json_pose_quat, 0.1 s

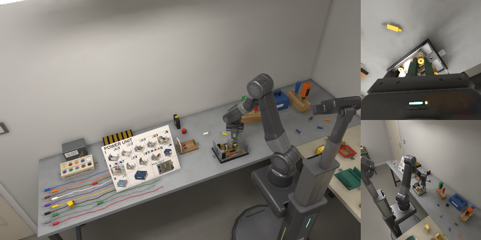R 443 98 72, 0 -1 -100, -52 -85 1, 17. Base. Camera -724 793 1470, 71 -20 -67, -34 -94 -8
{"arm": {"position": [0.443, 0.098, 0.072], "rotation": [0.003, 0.962, -0.272, 0.000], "gripper": 0.017}, "base": [0.000, 0.000, 0.000]}

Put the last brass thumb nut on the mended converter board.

{"arm": {"position": [0.443, 0.098, 0.052], "rotation": [0.002, 0.962, -0.273, 0.000], "gripper": 0.000}}
